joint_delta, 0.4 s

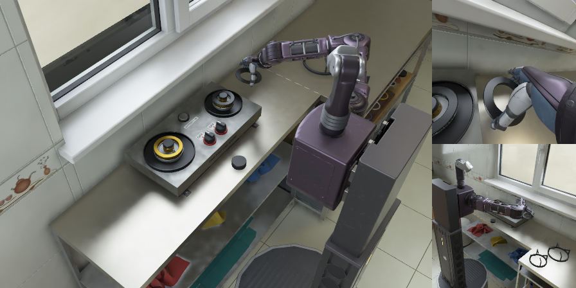R joints 90 73 -100 110 49 -61 97, 525 -328 130, 20 25 -95, 76 -65 -1, 81, tips 4 -7 101, 20 108 94, 2 98 103, -12 98 100, -27 94 82. Torso joints 620. Base. Camera -209 808 1232, 41 -53 -74, -79 -61 0

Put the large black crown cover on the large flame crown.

R546412498582510417562500t499519502i500500500m500490502r501491504l500500500 T499 B500500500
